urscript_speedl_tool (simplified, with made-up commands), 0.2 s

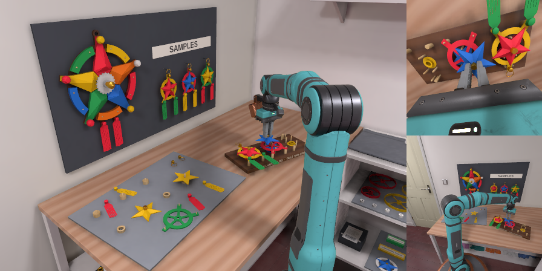R 279 600 1236, 0 100 0, -86 0 -51, 13. Camera 708, 0 44 90, 100 1 0

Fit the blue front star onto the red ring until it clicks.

speedl(in_tool([0.011, -0.071, 0.025, 0.01, -0.01, 0.03]), a=5)
rq_move(238)
